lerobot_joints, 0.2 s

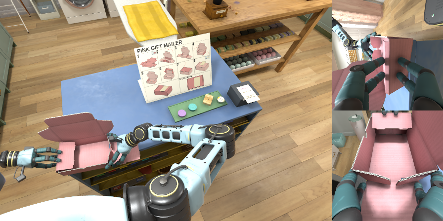R joints 54 58 -91 111 104 -30 30, 380 -62 828, 4 76 -65, 100 -6 0, 112, tips 20 -68 131, 19 89 117, -19 69 130, -19 -57 131. L joints 20 58 -44 95 126 -63 -95, 401 150 866, -6 -90 -43, 4 43 -90, 25, tips 18 29 130, 19 -13 130, -19 -13 131, -19 28 130. Torso joints 710. Base. Camera 26 -212 1627, 53 -17 -83, -27 -96 2
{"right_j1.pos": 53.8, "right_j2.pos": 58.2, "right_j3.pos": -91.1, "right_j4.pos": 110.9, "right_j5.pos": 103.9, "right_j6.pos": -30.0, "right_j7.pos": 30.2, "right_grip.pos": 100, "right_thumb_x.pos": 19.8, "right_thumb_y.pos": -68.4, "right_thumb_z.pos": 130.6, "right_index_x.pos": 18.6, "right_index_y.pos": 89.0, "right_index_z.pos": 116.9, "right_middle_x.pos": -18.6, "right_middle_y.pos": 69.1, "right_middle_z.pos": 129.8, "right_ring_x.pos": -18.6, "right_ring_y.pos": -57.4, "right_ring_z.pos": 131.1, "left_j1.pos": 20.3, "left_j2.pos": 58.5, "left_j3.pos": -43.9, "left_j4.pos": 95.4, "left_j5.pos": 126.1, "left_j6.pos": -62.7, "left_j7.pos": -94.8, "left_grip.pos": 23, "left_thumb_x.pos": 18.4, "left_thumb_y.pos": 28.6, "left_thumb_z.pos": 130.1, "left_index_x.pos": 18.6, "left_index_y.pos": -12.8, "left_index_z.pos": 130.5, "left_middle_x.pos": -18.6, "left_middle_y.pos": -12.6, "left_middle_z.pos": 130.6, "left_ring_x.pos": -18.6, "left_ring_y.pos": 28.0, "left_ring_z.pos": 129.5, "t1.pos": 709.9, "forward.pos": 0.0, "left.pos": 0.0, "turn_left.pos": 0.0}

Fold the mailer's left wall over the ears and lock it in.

{"right_j1.pos": 53.9, "right_j2.pos": 57.8, "right_j3.pos": -91.2, "right_j4.pos": 110.7, "right_j5.pos": 103.5, "right_j6.pos": -30.0, "right_j7.pos": 30.6, "right_grip.pos": 100, "right_thumb_x.pos": 19.9, "right_thumb_y.pos": -65.6, "right_thumb_z.pos": 131.9, "right_index_x.pos": 18.6, "right_index_y.pos": 90.6, "right_index_z.pos": 115.2, "right_middle_x.pos": -18.6, "right_middle_y.pos": 69.2, "right_middle_z.pos": 129.7, "right_ring_x.pos": -18.6, "right_ring_y.pos": -56.6, "right_ring_z.pos": 131.3, "left_j1.pos": 21.4, "left_j2.pos": 58.8, "left_j3.pos": -45.4, "left_j4.pos": 97.2, "left_j5.pos": 122.7, "left_j6.pos": -61.0, "left_j7.pos": -91.6, "left_grip.pos": 9, "left_thumb_x.pos": 18.4, "left_thumb_y.pos": 29.6, "left_thumb_z.pos": 130.1, "left_index_x.pos": 18.6, "left_index_y.pos": -7.8, "left_index_z.pos": 128.5, "left_middle_x.pos": -18.6, "left_middle_y.pos": -7.6, "left_middle_z.pos": 128.6, "left_ring_x.pos": -18.6, "left_ring_y.pos": 27.0, "left_ring_z.pos": 129.5, "t1.pos": 709.5, "forward.pos": 0.0, "left.pos": 0.0, "turn_left.pos": 0.0}
